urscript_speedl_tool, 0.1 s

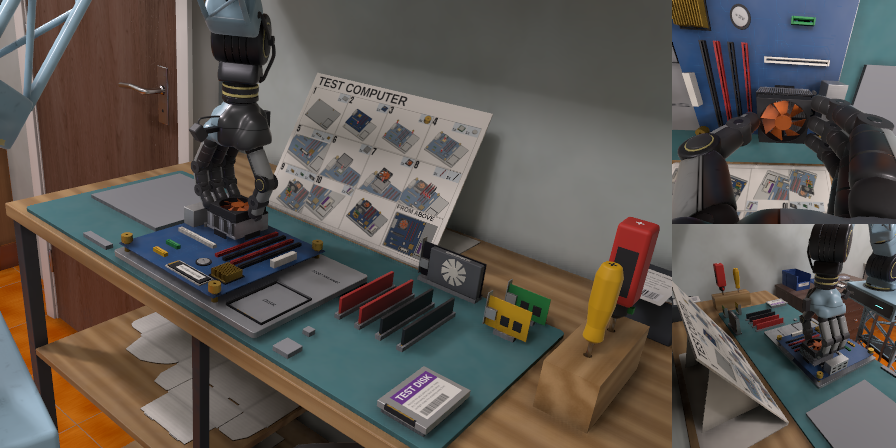R -141 419 1069, -1 100 0, -76 -1 65, 64, tips 0 -45 175, 30 42 178, 0 42 177, -30 42 178. Base. Camera 514, 3 39 92, 100 -8 0

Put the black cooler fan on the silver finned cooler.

speedl(in_tool([0.000, -0.005, -0.007, 0.02, 0.00, 0.02]), a=5)
rq_move(142)
set_thumb([0.000, -0.042, 0.003])
set_index([0.000, 0.029, 0.002])
set_middle([0.000, 0.029, 0.003])
set_ring([0.000, 0.029, 0.003])
set_base([0.000, 0.000, 0.00])
